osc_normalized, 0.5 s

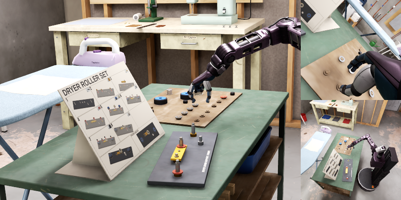R 521 -294 82, 0 1 -100, 100 5 0, 41, tips 13 13 105, 20 66 105, 6 66 105, -8 34 55, -18 33 50. Base. Camera 116 1524 609, 31 -91 -27, -95 -30 -5

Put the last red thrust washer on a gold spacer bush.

[-0.052, -0.768, -0.047, -0.014, 0.005, -0.023, -0.03, 0.000, 0.000, 0.000, 0.000, 0.000, 0.000, 0.000, 0.000, 0.000, 0.000, 0.000, 0.000, 0.000, 0.000, 0.000, 0.000, 0.000, 0.000]
